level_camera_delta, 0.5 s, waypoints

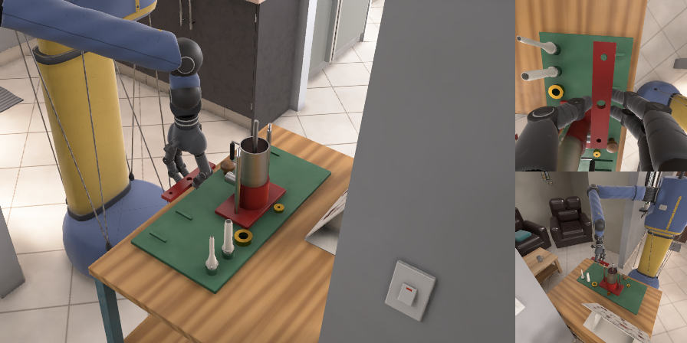R -139 983 1173, 1 100 0, -82 1 57, 26, tips 0 -25 176, 15 24 178, -15 24 178. Base. Camera 2030, 3 63 78, 100 -5 0

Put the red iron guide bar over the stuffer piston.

R586323522500500501485t500524490i500481493m500482493 B500500500
